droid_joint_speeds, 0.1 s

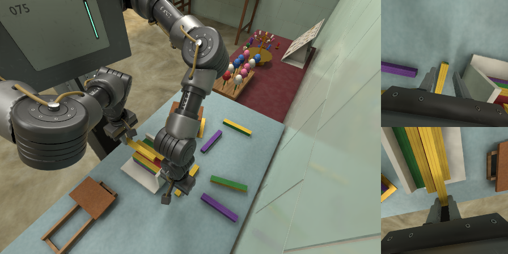R joints 81 -14 -116 119 -73 -18 30, 262 15 120, 0 0 -100, 22 -98 0, 18. L joints 86 -3 -128 73 -52 6 -88, 532 46 71, 0 0 -100, -98 -22 0, 42. Torso joints 918. Base. Camera 708 -108 741, -41 45 -79, 69 72 5

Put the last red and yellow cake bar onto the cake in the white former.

[-0.14, -0.01, -0.10, -0.20, 0.06, -0.09, -0.18, 0.86, 0.00, 0.00, 0.00, 0.00, 0.00, 0.00, 0.00, 0.62, 0.000, 0.000, 0.000, 0.00]
